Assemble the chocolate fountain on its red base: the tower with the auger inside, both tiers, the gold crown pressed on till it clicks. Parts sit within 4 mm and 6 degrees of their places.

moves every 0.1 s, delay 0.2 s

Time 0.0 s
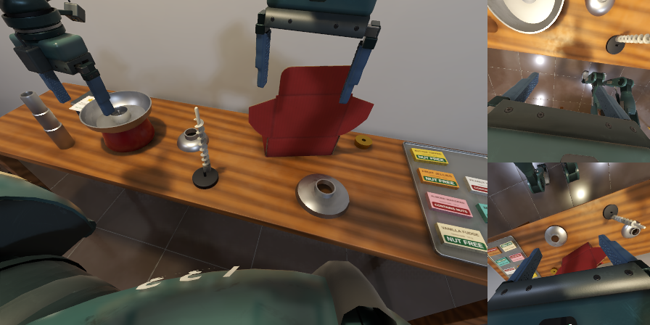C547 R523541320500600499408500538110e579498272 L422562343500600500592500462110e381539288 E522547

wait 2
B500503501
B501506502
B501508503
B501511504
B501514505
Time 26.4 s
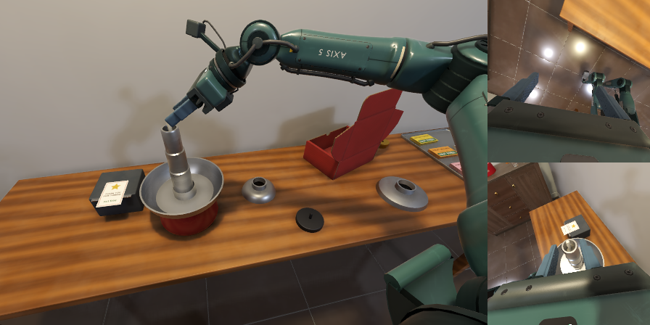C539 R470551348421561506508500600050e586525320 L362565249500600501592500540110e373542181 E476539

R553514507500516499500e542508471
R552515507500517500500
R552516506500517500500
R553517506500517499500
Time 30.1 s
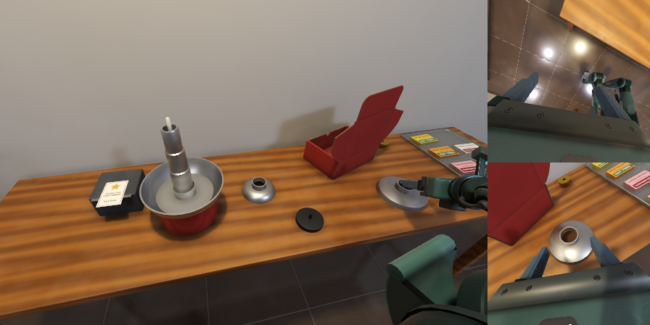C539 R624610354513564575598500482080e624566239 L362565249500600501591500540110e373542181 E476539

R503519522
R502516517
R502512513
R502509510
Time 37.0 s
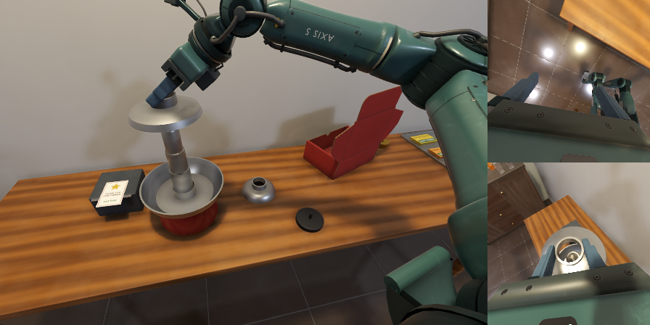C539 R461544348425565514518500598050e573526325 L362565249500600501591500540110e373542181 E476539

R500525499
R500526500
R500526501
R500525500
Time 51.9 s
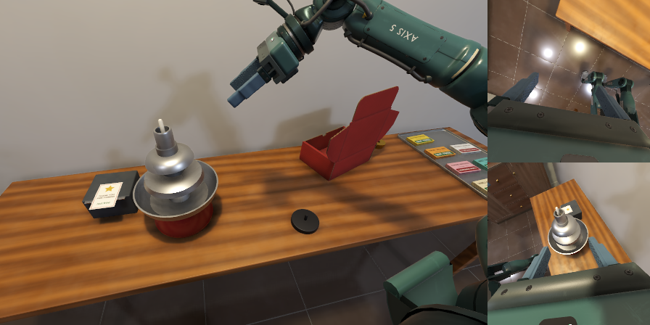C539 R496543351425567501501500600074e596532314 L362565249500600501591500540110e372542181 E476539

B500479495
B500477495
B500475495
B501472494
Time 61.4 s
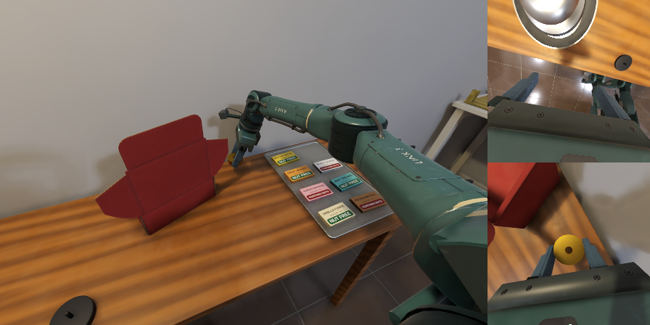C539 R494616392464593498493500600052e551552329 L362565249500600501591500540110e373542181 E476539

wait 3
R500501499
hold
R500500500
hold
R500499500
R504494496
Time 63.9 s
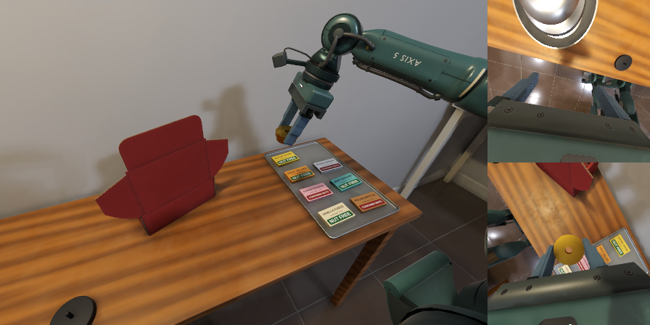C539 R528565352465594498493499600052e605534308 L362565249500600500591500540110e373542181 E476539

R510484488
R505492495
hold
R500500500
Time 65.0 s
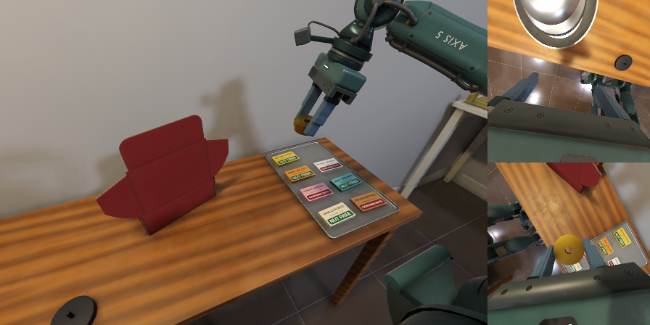C539 R533558346465594497493500600052e607533305 L362565249500600500591500540110e373542181 E476539

B499515503
B499517504
B500520505
B500522506
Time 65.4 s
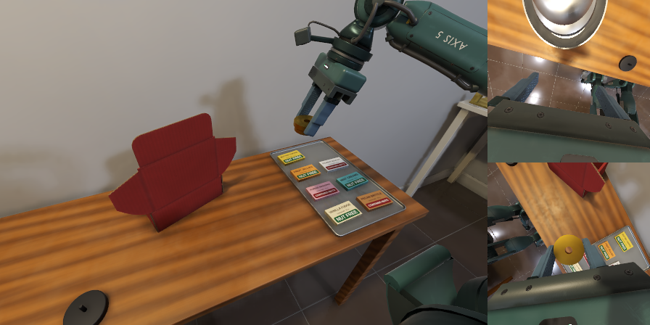C539 R533558346465594498493500600052e607533305 L362565249500600501591500540110e372542180 E476539

B499525506
B499527506
B499529506
B499530507
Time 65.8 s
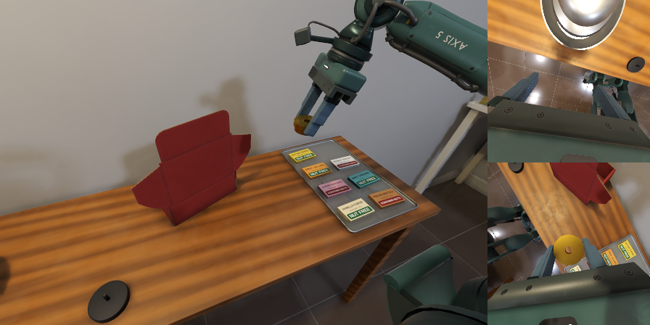C539 R533558346465594497493500600052e606533304 L362565249500600500591500540110e372542180 E476539

B499532508
B499534508
B499536508
B498537508
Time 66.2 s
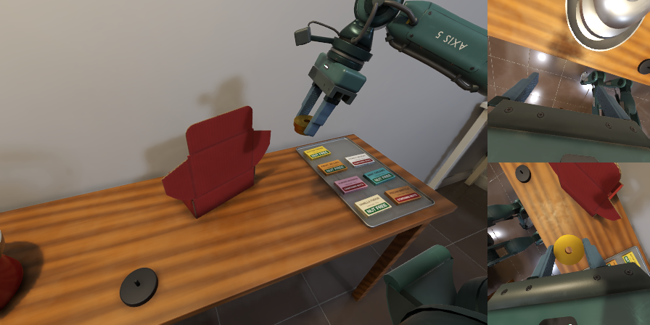C539 R533558346465594498493500600052e606533304 L362565249500600501591500540110e371542180 E476539

B498537509
B498538509
B499539509
B499540509
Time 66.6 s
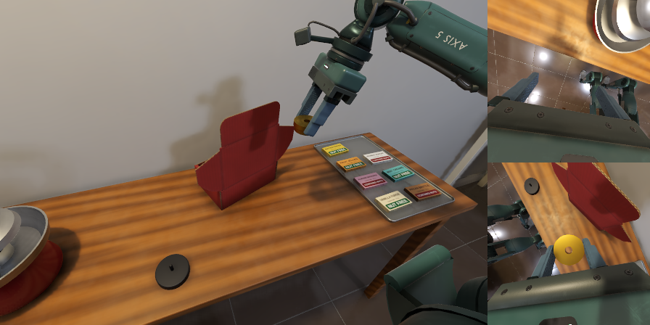C539 R533558346465594498493500600052e608533305 L362565249500600501591500540110e373542181 E476539

B499540510
B498540510
B498540509
B499539509
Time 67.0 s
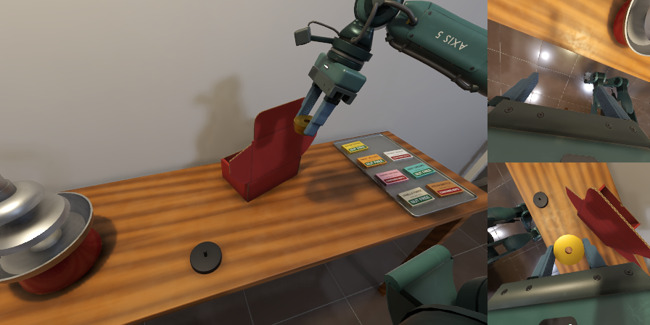C539 R533558346465594498493500600052e606533304 L362565249500600501591500540110e371542180 E476539

B499539509
B499538509
B498538509
B498536509
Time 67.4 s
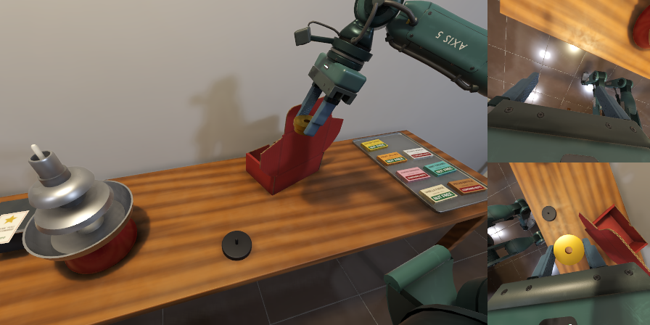C539 R533558346465594497493500600052e606533304 L362565249500600500591500540110e371542180 E476539

B499535508
B499534508
B499532508
B499530507
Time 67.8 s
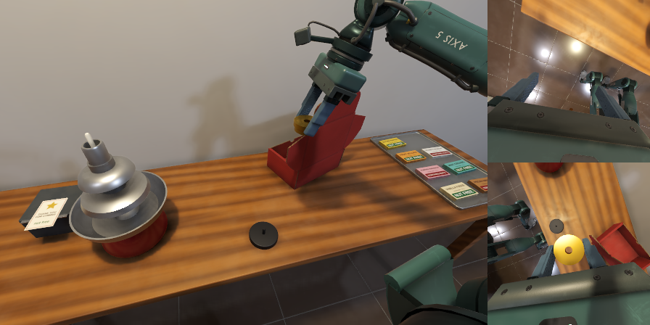C539 R533558346465594498493500600052e606533304 L362565249500600501591500540110e372542180 E476539

B499528506
B499526506
B499524506
B499522505
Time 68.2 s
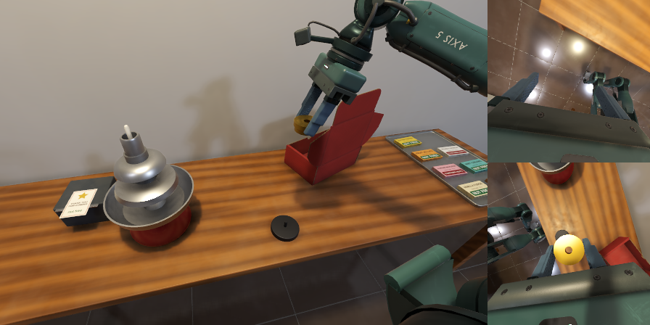C539 R533558346465594498493500600052e607533304 L362565249500600501591500540110e372542180 E476539

B499520504
B500517504
B500514504
B500512503
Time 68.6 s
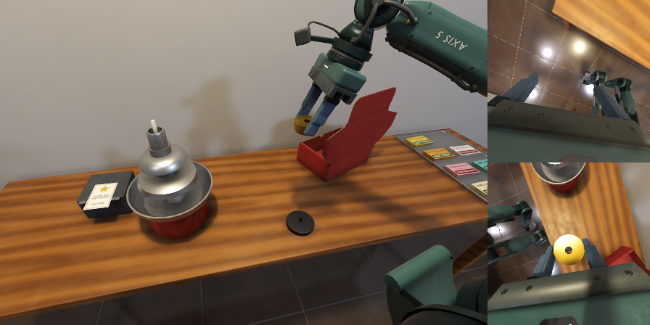C539 R533558346465594498493500600052e607533305 L362565249500600501591500540110e372542181 E476539

B500509502
B500506501
hold
hold
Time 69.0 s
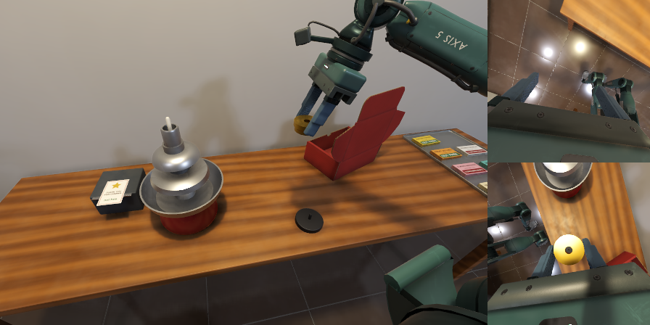C539 R533558346465594498493500600052e608533305 L362566249500600501591499540110e373542181 E476539

hold
R492499502500501500500
R481498505500503500500
R469495506500504500500
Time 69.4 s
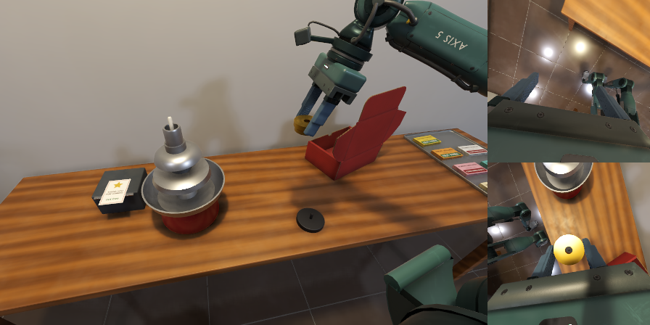C539 R533558346465594498493500600052e607533305 L362565249500600501591500540110e373542181 E476539

R460492506500505500500
R453488505500506500500
R451486504500506501500
R450485502501505501500
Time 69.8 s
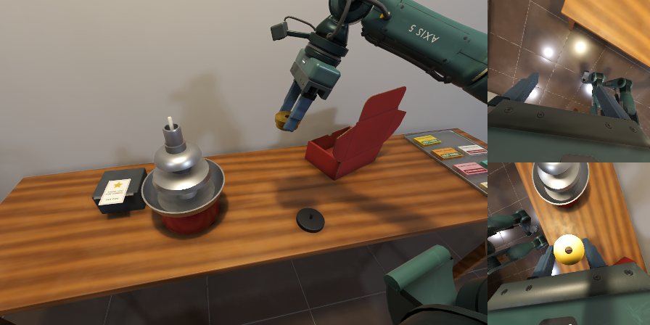C539 R519555348465594500500500600052e596529315 L362565249500600500591500540110e373542181 E476539

R450485500501505501500e462482516
R450487499500505500500
R450490499500505500500
R450493499500505501500
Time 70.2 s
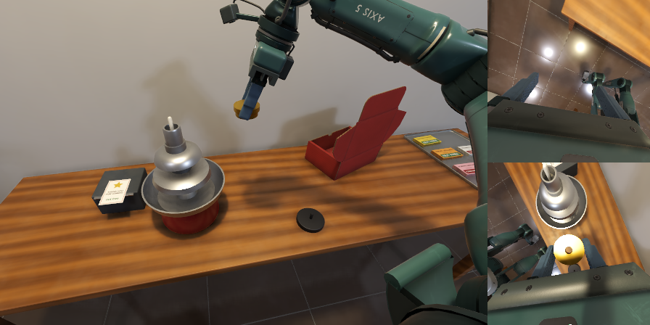C539 R497549349465594503508500600052e579522322 L362565249500600500592500540110e373542181 E476539

R450495499500505501500
R452500499500505500500
R456504499501505500500
R467506499
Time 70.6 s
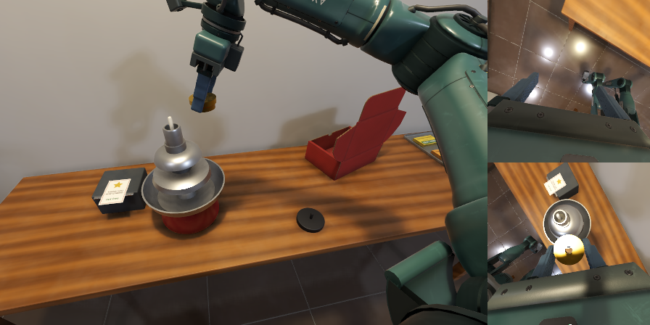C539 R475546349465594505515500599052e560518326 L362565249500600500591500540110e373542181 E476539

R479504500500502501500
R490502500
hold
R500500500
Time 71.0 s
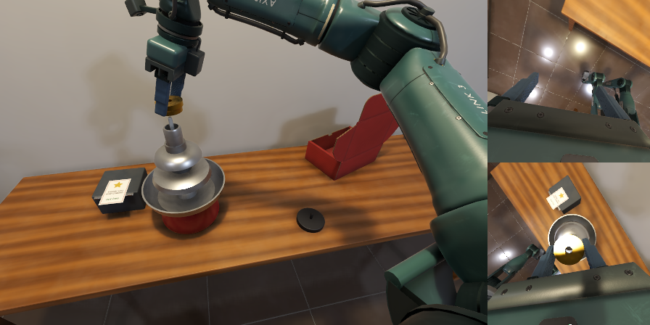C539 R463548349466594507520500598052e551518326 L362565249500600501592500540110e373542181 E476539

hold
hold
hold
R501506500
R501512500
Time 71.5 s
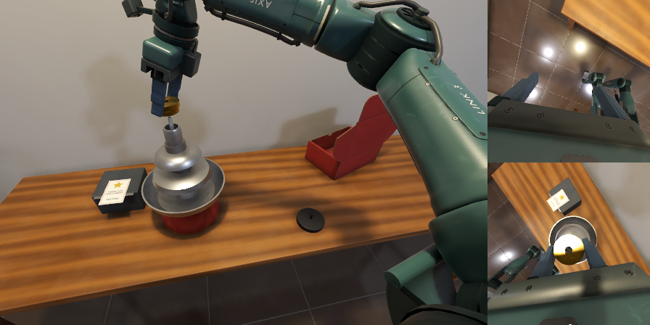C539 R462548349465594507520500598052e551518326 L362565249500600501591500540110e373542181 E476539

R500514501
R500514500
R500513500
R500512500
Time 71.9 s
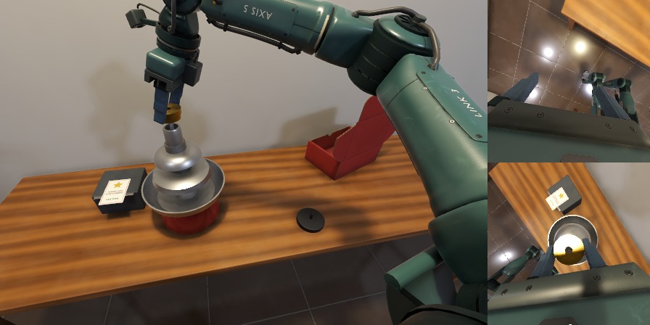C539 R462554349465594507520500598052e552520327 L362565249500600501591500540110e373542181 E476539

R500512500
R500513500e502503501
R500512500e503501500
R500513500e502504501
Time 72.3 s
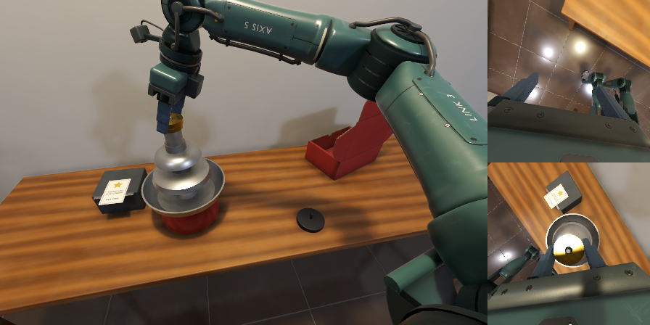C539 R462559349465593507520500598052e553522328 L362565249500600501591500540110e373542181 E476539

R500518500
R500520501
R500521501
hold
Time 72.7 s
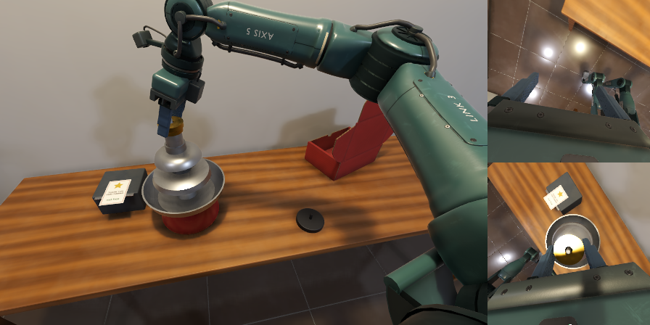C539 R462560350463593508520500598052e553523328 L362566249500600501591500540110e373542181 E476539

hold
R500516501
R500511501
R500505500
R501500500
R501496500
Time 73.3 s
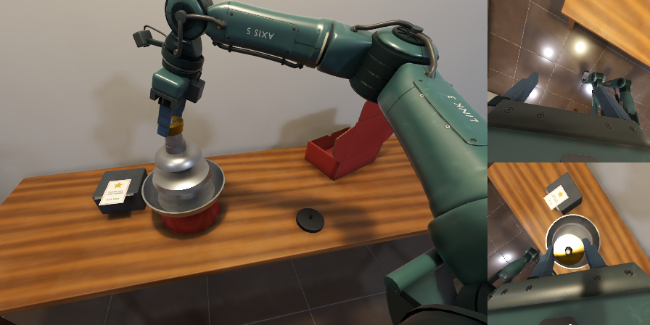C539 R462559349464593507520500598052e553523328 L362566249500600501592500540110e373542181 E476539

R500494500
R500494500
hold
hold
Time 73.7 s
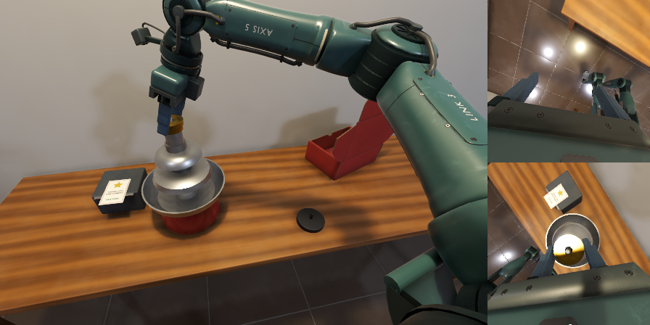C539 R462558349465594507520500598052e553522327 L362565249500600500591500540110e373542181 E476539

hold
R500502500
R500506500500500500530
hold
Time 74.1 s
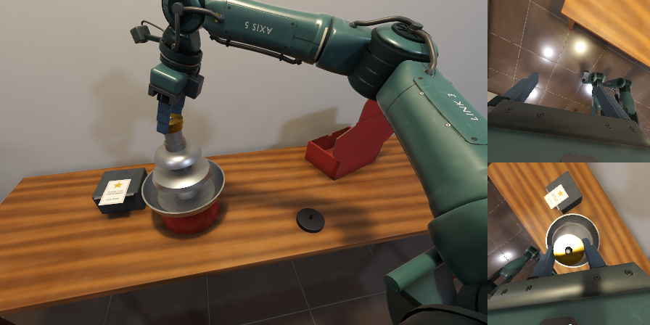C539 R462558349465593507520500598052e553522327 L362566249500600501591500540110e373542181 E476539

R501502500
hold
hold
hold
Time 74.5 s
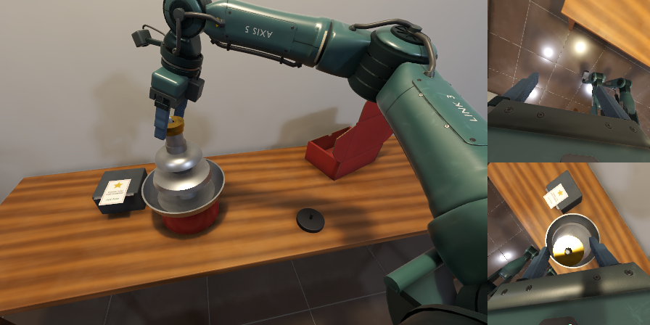C539 R462560349465593507520500598082e553522328 L362566249500600501591500540110e373542181 E476539

R500499500
R502494499
R505486498
R510477497
R514470496
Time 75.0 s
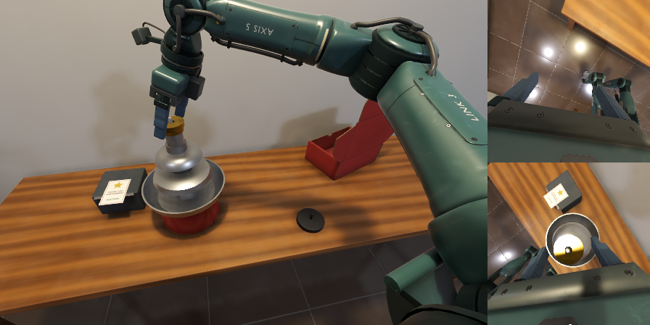C539 R464557349465593507520500598082e554521327 L362566249500600500591500540110e373542181 E476539

R517468494
R518471492
R515478493
R510486495
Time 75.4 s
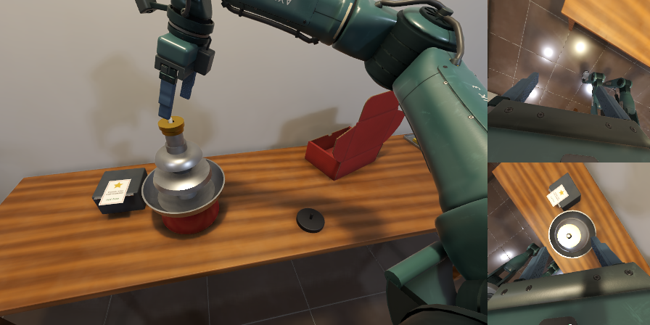C539 R470544346465593507520500598082e558516325 L362566249500600501591500540110e373542181 E476539

R505493497
hold
hold
hold
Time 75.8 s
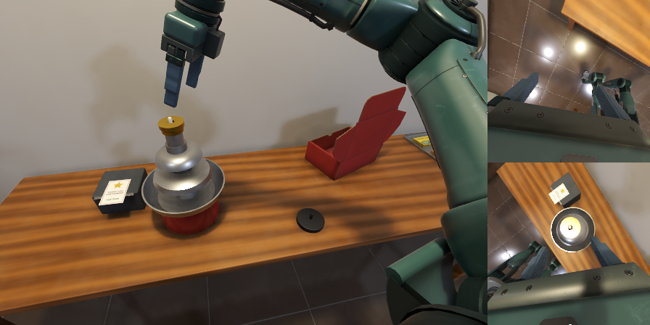C539 R473540345465593507520500598082e561515325 L362566249500600501591500540110e373542181 E476539

hold
hold
R499500500
hold
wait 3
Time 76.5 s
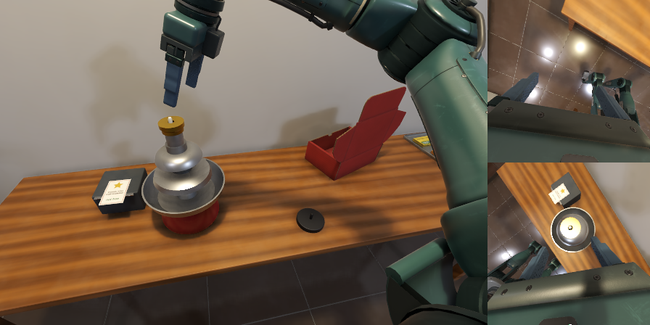C539 R473540345465593507520500598082e560515325 L362566249500600501591500540110e373542181 E476539

hold
hold
hold
hold
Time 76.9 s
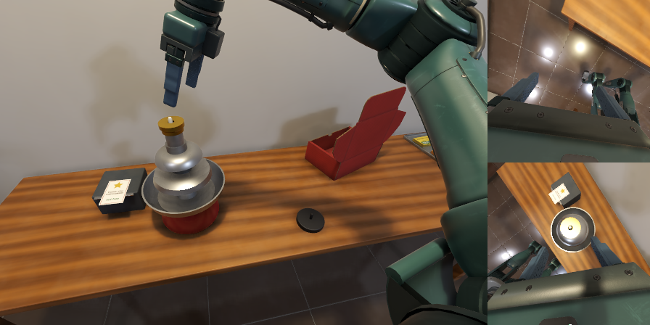C539 R473540345465593507520500598082e560515325 L362566249500600501591500540110e373542181 E476539

hold
hold
